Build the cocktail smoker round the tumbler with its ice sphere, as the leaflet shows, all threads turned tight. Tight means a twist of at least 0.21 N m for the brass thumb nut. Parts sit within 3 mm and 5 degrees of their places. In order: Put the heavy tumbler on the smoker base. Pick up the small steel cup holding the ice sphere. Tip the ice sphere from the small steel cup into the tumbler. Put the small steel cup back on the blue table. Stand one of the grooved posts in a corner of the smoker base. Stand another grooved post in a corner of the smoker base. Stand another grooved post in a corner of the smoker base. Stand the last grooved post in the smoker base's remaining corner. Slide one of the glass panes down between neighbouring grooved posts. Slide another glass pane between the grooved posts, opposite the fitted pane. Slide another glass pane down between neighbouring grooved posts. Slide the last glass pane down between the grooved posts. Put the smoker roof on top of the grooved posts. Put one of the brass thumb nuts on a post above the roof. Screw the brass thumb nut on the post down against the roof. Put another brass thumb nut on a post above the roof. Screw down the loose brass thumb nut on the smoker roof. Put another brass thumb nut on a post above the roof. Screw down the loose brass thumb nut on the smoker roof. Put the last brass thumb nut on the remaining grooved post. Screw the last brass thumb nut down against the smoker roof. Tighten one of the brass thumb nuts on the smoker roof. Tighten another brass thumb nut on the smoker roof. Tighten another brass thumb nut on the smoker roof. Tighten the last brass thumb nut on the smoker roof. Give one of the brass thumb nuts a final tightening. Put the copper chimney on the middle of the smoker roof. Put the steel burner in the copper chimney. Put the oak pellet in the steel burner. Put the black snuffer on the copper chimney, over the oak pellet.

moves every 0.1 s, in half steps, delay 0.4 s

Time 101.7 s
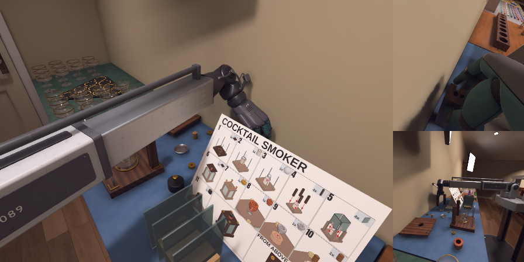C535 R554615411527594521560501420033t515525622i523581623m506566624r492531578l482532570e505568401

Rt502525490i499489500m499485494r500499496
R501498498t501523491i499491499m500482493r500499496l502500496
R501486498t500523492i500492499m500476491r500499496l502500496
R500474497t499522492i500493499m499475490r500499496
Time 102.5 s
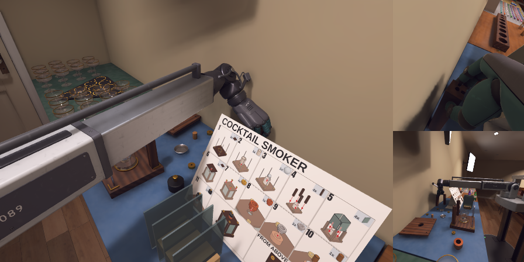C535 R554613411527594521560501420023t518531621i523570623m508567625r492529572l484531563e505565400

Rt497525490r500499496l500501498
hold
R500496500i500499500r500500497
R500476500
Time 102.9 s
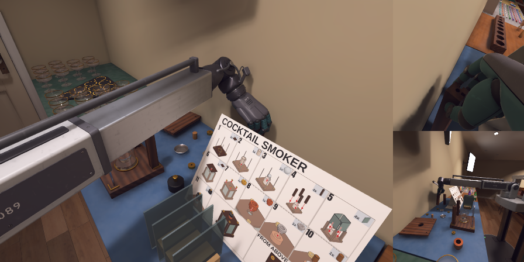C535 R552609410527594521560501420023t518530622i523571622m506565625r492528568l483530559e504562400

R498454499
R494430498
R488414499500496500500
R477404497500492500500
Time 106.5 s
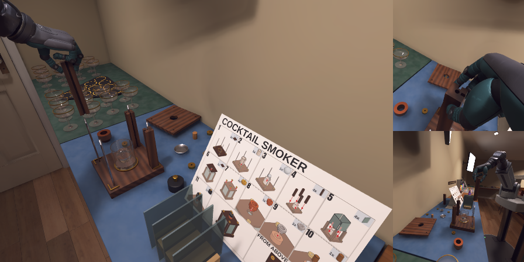C535 R408552407486594531571488569023t515529622i523570623m500564624r492528564l483531556e398520347

hold
hold
Rt498525490
R507500500
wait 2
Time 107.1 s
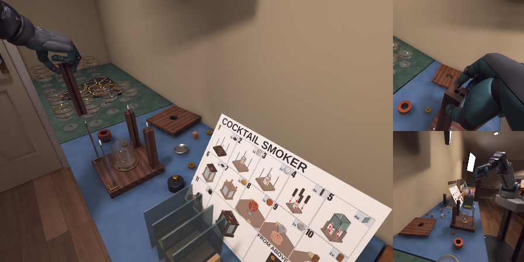C535 R407553407485594531571488570023t515529622i522570622m502564624r492528564l483531556e398521347

Rt497525490
hold
hold
R503500502
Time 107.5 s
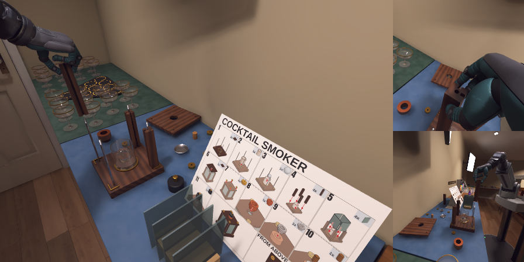C535 R408553407485594531571488570023t515529622i522570622m502564624r492528564l483531556e398521347

R501500506 B499498500
R500498507 B498496500
R501498508 B497495500
R499498512 B497494500
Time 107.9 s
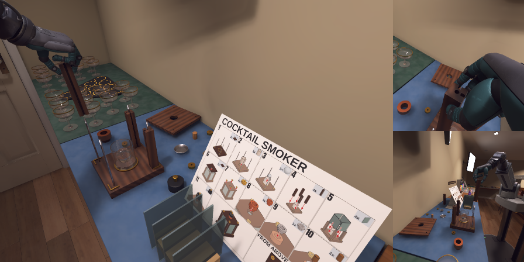C535 R408553407485594531571488570023t514529622i522570622m501564624r492528564l483531556e398521347

R495500516 B497493500
R495500519 B496492500
R494498521t497525490m503477489 B495491500
R491498521 B494489500
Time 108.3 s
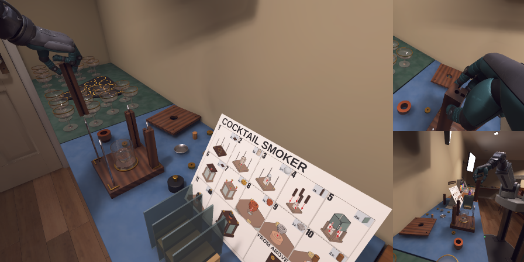C535 R408553407485594531571488570023t514529622i522570622m501564624r492528564l483531556e399521347

R493498522i499496500m501478490 B494488500
R493500525i500501500m494482492 B493488500
R492500527t505526490m494481492 B493487500
R489500527t506526491i501500500m498477489 B493486500
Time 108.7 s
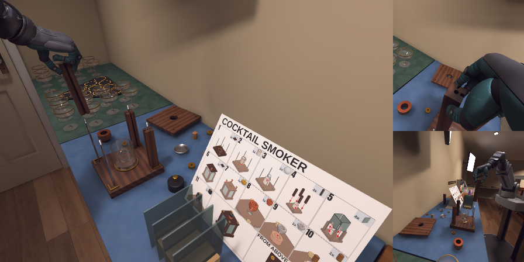C535 R408553408485594531571488570023t511528622i522566622m511565624r492528564l483531556e399520347

R491498528 B493486500
R490498530t505524491i500497499m499475488 B492486500
R490498530 B493486499
R490500530 B493485499
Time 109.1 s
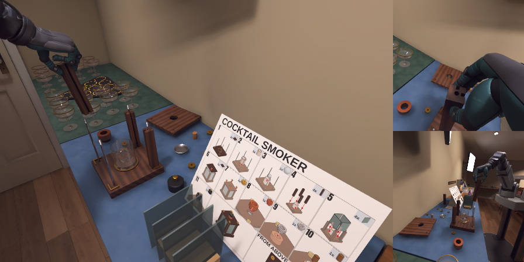C535 R408553408485594531571488570023t510530622i522568622m506567625r492528564l483531556e400520347

R491500531 B492485500
R490498530 B492485500
R488498529 B493486500
R489498527 B493487500
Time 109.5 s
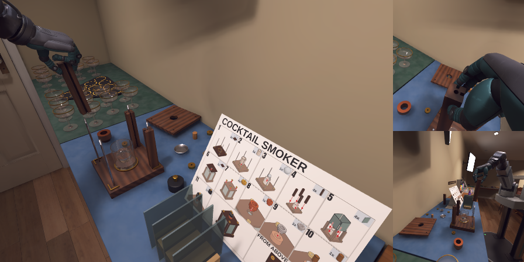C535 R408553408485594531571488570023t512529622i523568622m506566625r492528564l483531556e400519347

R492500527t503524491 B493487500
R493498525 B493487500
R495498524 B494488500
R493500522 B495489500
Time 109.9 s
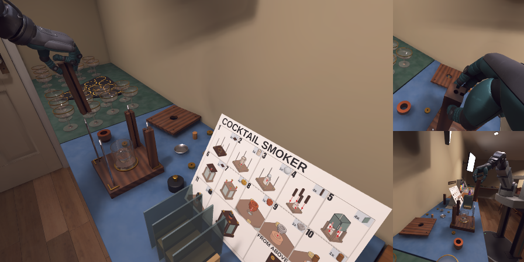C535 R408553408485594531571488570023t513529622i523568622m506566625r492528564l483531556e401519347

R493500520 B495490500
R494500518 B495491500
R496498515 B496493500
R498500513 B497494500
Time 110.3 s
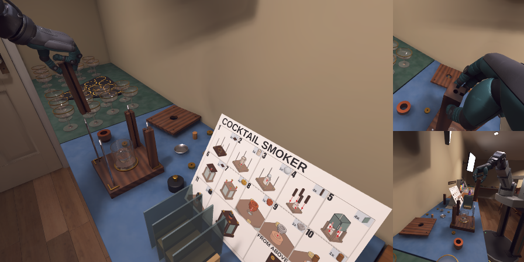C535 R408553408485594531571488570023t514529622i523568622m506566624r492528564l483531556e401518347

R500500510 B497495500
R501498508 B498496500
R502498504t503525491i499496500
B500499500
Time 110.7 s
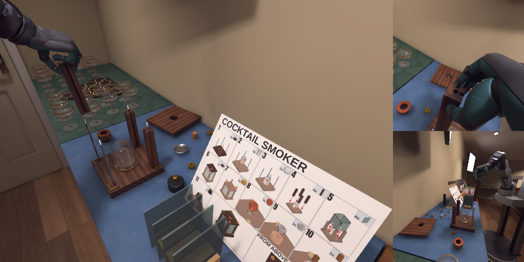C535 R408553408485594531571488570023t514529622i523568622m506566624r492528564l483531556e401518347

hold
R503498500
hold
Rt499525490
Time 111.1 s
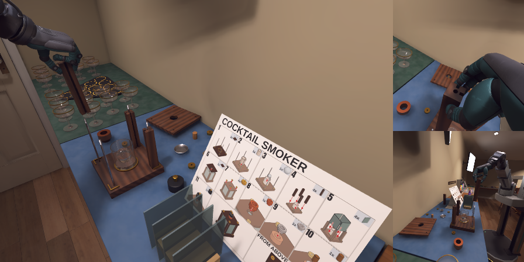C535 R408553408485594531571488570023t516529622i522569622m506565624r492528564l483531556e402518347

hold
hold
R504508501504498505500
R503518502506498509500
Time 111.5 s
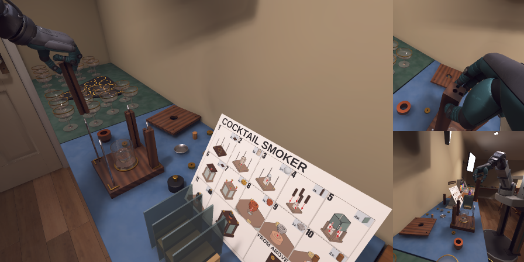C535 R408553408485594531571488570023t517529622i522569622m506565624r492528564l483531556e402518346

R503522502507498510500
R503520502507498510500
R504516501504498508500
R504510501504498505500t498524490
